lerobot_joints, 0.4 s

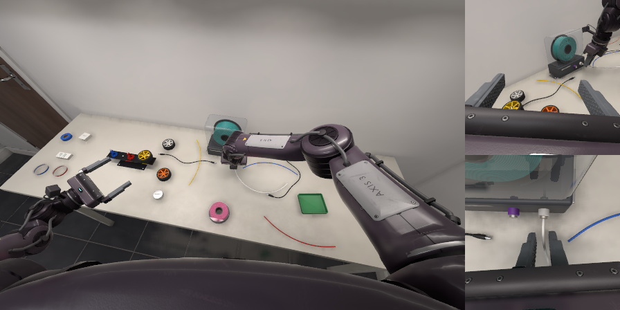R joints 76 -4 -123 53 -44 -17 -26, 605 22 43, 44 0 -90, -2 -100 -1, 18. L joints -56 77 1 88 43 49 -121, 420 433 218, 78 -62 -7, -61 -74 -29, 110. Torso joints 844. Base. Camera 129 8 746, 59 3 -80, 5 -100 0
{"right_j1.pos": 75.9, "right_j2.pos": -4.3, "right_j3.pos": -122.8, "right_j4.pos": 53.2, "right_j5.pos": -44.3, "right_j6.pos": -17.3, "right_j7.pos": -26.2, "right_grip.pos": 16, "left_j1.pos": -55.9, "left_j2.pos": 77.0, "left_j3.pos": 0.6, "left_j4.pos": 88.4, "left_j5.pos": 43.1, "left_j6.pos": 48.9, "left_j7.pos": -120.9, "left_grip.pos": 100, "t1.pos": 843.6, "forward.pos": 0.0, "left.pos": 0.0, "turn_left.pos": 0.0}

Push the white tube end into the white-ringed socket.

{"right_j1.pos": 76.3, "right_j2.pos": -4.0, "right_j3.pos": -122.6, "right_j4.pos": 53.9, "right_j5.pos": -44.6, "right_j6.pos": -17.5, "right_j7.pos": -25.9, "right_grip.pos": 28, "left_j1.pos": -55.9, "left_j2.pos": 77.0, "left_j3.pos": 0.6, "left_j4.pos": 88.4, "left_j5.pos": 43.1, "left_j6.pos": 48.9, "left_j7.pos": -120.9, "left_grip.pos": 100, "t1.pos": 843.7, "forward.pos": 0.0, "left.pos": 0.1, "turn_left.pos": 0.0}
